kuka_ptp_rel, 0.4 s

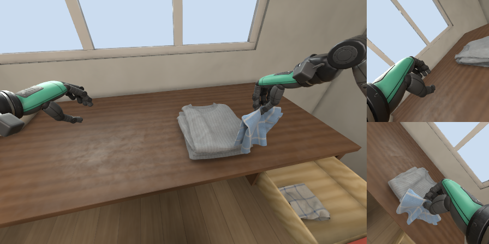R joints 51 49 -19 109 67 -88 2, 527 -235 1066, 6 3 -100, 85 52 7, 0, tips 15 38 124, 20 52 125, 4 51 125, -13 47 122, -27 49 110. L joints 12 39 21 132 57 -70 -1, 491 284 1084, 50 -18 -85, -80 29 -53, 35, tips 15 -22 125, 21 -72 125, 4 -72 125, -12 -73 121, -28 -74 109. Torso joints 257. Base. Head 0 32. Camera 139 1 1323, 78 0 -62, 0 -100 0

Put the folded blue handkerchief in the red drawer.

R: PTP_REL {A1 0.33, A2 -0.27, A3 -0.35, A4 -0.07, A5 -0.26, A6 -0.14, A7 0.17}
L: PTP_REL {A1 -0.11, A2 -0.05, A3 0.21, A4 -0.31, A5 0.27, A6 0.13, A7 -0.34}
L: GRIP(35.6)
SET_base({forward -6.8, left -108.1, turn_left -6.67})
